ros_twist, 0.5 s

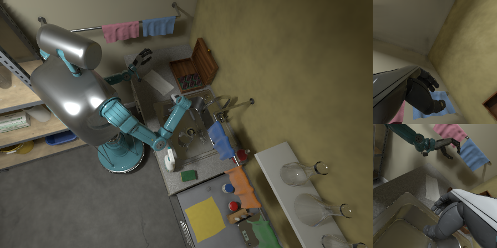R 411 -278 150, 0 0 -100, 51 86 0, 40, tips 15 19 124, 21 75 125, 4 74 125. L 528 74 263, 99 -10 -10, -10 -2 -99, 34, tips 15 -23 124, 21 -71 125, 4 -72 125. Base. Camera -123 -641 1278, 39 16 -91, 65 -74 15

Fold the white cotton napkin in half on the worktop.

right_twist: {linear: {x: 0.000, y: 0.001, z: -0.092}, angular: {x: 0.00, y: 0.00, z: 0.00}}
right_gripper: {position: 0.040}
right_thumb: {thumb_x: 0.000, thumb_y: 0.000, thumb_z: 0.000}
right_index: {index_x: 0.000, index_y: 0.000, index_z: 0.000}
right_middle: {middle_x: 0.000, middle_y: 0.000, middle_z: 0.000}
left_twist: {linear: {x: 0.000, y: 0.000, z: -0.091}, angular: {x: 0.00, y: 0.00, z: 0.00}}
left_gripper: {position: 0.033}
left_thumb: {thumb_x: 0.000, thumb_y: 0.000, thumb_z: 0.000}
left_index: {index_x: 0.000, index_y: 0.000, index_z: 0.000}
left_middle: {middle_x: 0.000, middle_y: 0.000, middle_z: 0.000}
cmd_vel: {linear: {x: 0.000, y: 0.000}, angular: {z: 0.000}}
